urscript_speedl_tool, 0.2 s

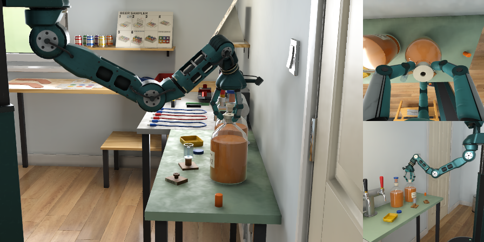R 164 353 1545, 0 100 0, -58 0 -82, 40, tips 0 -29 151, 24 14 151, -24 14 151. Base. Camera 573, 0 23 97, 100 -1 0

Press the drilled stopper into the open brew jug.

speedl(in_tool([-0.006, -0.001, -0.064, 0.00, 0.00, 0.00]), a=5)
rq_move(168)
set_thumb([0.000, -0.019, 0.005])
set_index([0.023, 0.012, 0.005])
set_middle([-0.018, 0.012, 0.005])
set_base([0.000, 0.000, 0.00])
